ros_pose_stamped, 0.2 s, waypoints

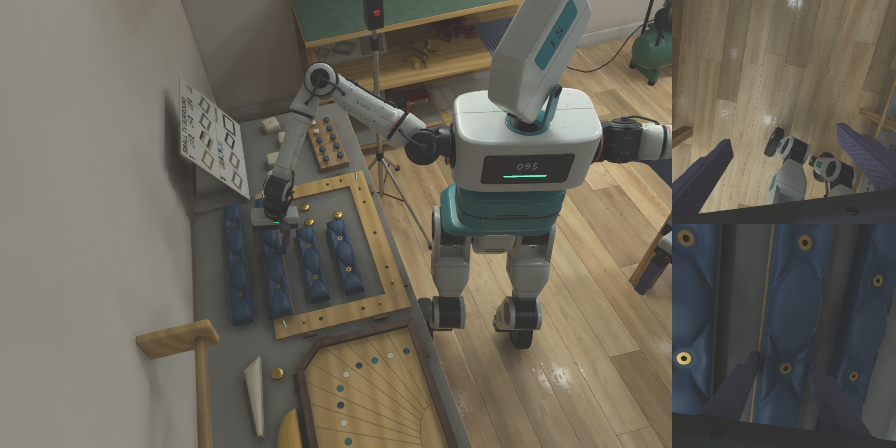R 152 -685 44, 7 -24 -97, 26 -93 25, 59. L 326 309 177, 0 0 -100, 60 -80 0, 128. Base. Camera 1045 -307 1242, -63 -12 -76, -7 99 -10
right_pose: {position: {x: 0.1520, y: -0.6849, z: 0.0437}, orientation: {x: 0.983, y: 0.136, z: 0.018, w: 0.123}}
right_gripper: {position: 0.0591}
left_pose: {position: {x: 0.3263, y: 0.3092, z: 0.1772}, orientation: {x: -0.949, y: -0.315, z: 0.001, w: 0.000}}
left_gripper: {position: 0.1280}
base: {forward: 0.0000, left: 0.0000, turn_left: 0.000}

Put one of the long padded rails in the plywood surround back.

right_pose: {position: {x: 0.1522, y: -0.6849, z: 0.0382}, orientation: {x: 0.983, y: 0.136, z: 0.018, w: 0.123}}
right_gripper: {position: 0.0491}
left_pose: {position: {x: 0.3261, y: 0.3097, z: 0.1769}, orientation: {x: -0.949, y: -0.315, z: 0.001, w: 0.000}}
base: {forward: 0.0000, left: 0.0001, turn_left: 0.000}
